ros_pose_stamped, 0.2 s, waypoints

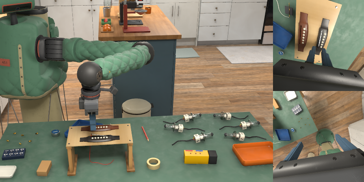R 539 70 384, 0 0 -100, 0 -100 0, 110. L 754 601 199, 0 0 -100, 98 21 0, 21. Camera 1779 875 834, -90 -10 -43, -11 99 0
right_pose: {position: {x: 0.5387, y: 0.0698, z: 0.3836}, orientation: {x: 1.000, y: 0.000, z: -0.001, w: 0.001}}
right_gripper: {position: 0.1100}
left_pose: {position: {x: 0.7543, y: 0.6014, z: 0.1989}, orientation: {x: -0.630, y: -0.776, z: 0.001, w: 0.001}}
left_gripper: {position: 0.0210}

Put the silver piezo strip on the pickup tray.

right_pose: {position: {x: 0.5388, y: 0.0700, z: 0.3834}, orientation: {x: 1.000, y: 0.000, z: -0.001, w: 0.001}}
left_pose: {position: {x: 0.7546, y: 0.6019, z: 0.1847}, orientation: {x: -0.630, y: -0.776, z: -0.003, w: -0.004}}
left_gripper: {position: 0.0180}
